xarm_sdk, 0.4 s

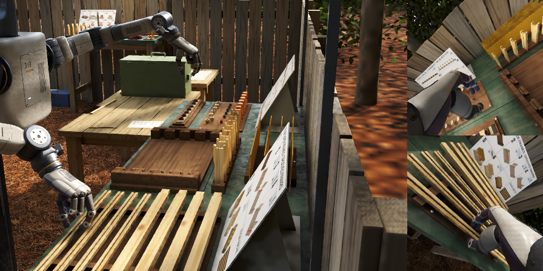R 393 -394 26, 0 -22 -97, 100 -3 1, 27, tips 15 26 124, 24 68 125, 6 68 125, -10 41 66, -21 39 60. L 529 492 243, 0 0 -100, -100 3 0, 29, tips 15 -25 124, 24 -69 125, 6 -69 125, -10 -40 66, -21 -39 60. Base. Camera 858 -1440 603, -13 94 -30, 99 14 0
right.set_servo_cartesian([392.8, -394.4, 26.1, 179.5, 13.0, 87.9])
right.set_gripper_position(240)
right.move_thumb(15.1, 25.8, 124.3)
right.move_index(23.8, 67.6, 125.0)
right.move_middle(6.5, 68.2, 125.4)
right.move_ring(-9.8, 40.6, 65.8)
right.move_little(-20.9, 39.3, 59.8)
left.set_servo_cartesian([528.9, 491.6, 242.5, 180.0, 0.1, -92.0])
left.set_gripper_position(256)
left.move_thumb(15.0, -24.8, 124.0)
left.move_index(23.5, -68.8, 125.3)
left.move_middle(5.8, -68.6, 124.9)
left.move_ring(-9.7, -40.4, 66.3)
left.move_little(-21.3, -38.9, 59.9)
base.move(0.0, 0.0, 0.0)

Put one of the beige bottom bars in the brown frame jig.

right.set_servo_cartesian([383.4, -396.2, 19.5, 175.8, 0.3, 87.9])
right.set_gripper_position(243)
right.move_thumb(15.0, 26.0, 124.3)
right.move_index(23.8, 68.4, 125.3)
right.move_ring(-9.8, 40.7, 65.7)
right.move_little(-20.6, 39.3, 60.0)
left.set_servo_cartesian([528.2, 491.5, 243.0, 180.0, 0.2, -92.1])
left.move_thumb(15.2, -24.7, 124.0)
left.move_index(23.3, -68.9, 125.0)
left.move_middle(5.8, -68.7, 124.9)
left.move_ring(-9.8, -40.4, 66.3)
left.move_little(-21.1, -39.0, 60.0)
base.move(-0.1, 0.0, 0.0)
